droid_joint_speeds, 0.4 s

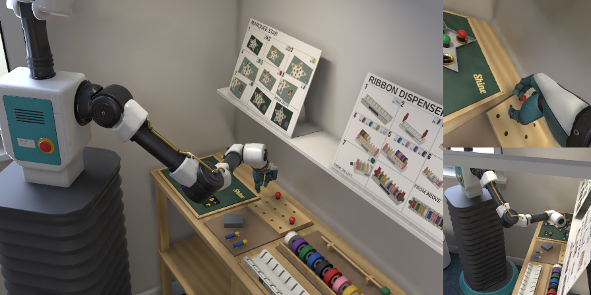R joints -4 49 83 42 -45 12, 419 -559 89, 0 -1 -100, 97 -23 0, 32, tips 15 23 124, 24 70 125, 6 71 126, -10 40 66, -22 39 60. Torso joints 447. Base. Camera -1188 -743 1160, 85 18 -49, 21 -98 1

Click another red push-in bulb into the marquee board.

[-0.61, 0.56, -0.24, 0.65, 0.64, 0.10, 0.66, 0.000, 0.000, 0.000, 0.000, 0.000, 0.000, 0.000, 0.000, 0.000, 0.000, 0.000, 0.000, 0.000, 0.000, 0.000, 0.000, 0.000, 0.000, 0.000]
